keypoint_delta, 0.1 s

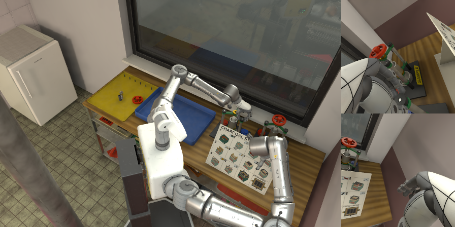R 462 1152 724, 0 100 0, 96 0 27, 104, tips 9 -10 133, 25 112 135, 6 113 135, -11 113 131. L 459 1369 1203, 0 100 0, -98 0 20, 22, tips 15 -29 135, 26 -67 136, 7 -68 136, -11 -43 71. Base. Camera 2407, -1 74 67, 100 1 0

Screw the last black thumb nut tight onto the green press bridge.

R500500500500500500500500500t500500500m500500500r500500500 L500501499518499498483499504t504469489i497512495m500512493r500499497
